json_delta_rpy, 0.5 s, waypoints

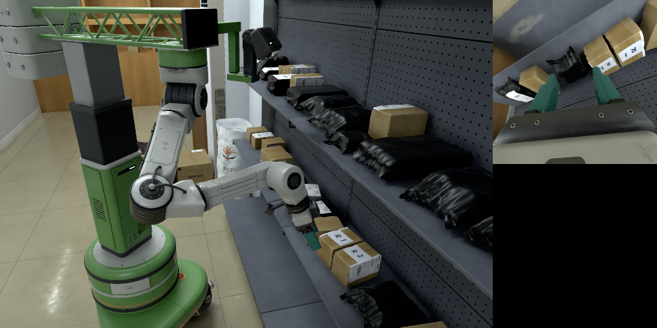R 773 6 247, 33 27 -91, -46 88 9, 58. Camera 1021 -780 867, -47 77 -43, 85 52 0

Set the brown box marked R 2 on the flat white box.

{"arm": {"position": {"x": 76.9, "y": 156.5, "z": -94.1}, "rotation": {"roll": 0.0, "pitch": -11.1, "yaw": 26.4}}}
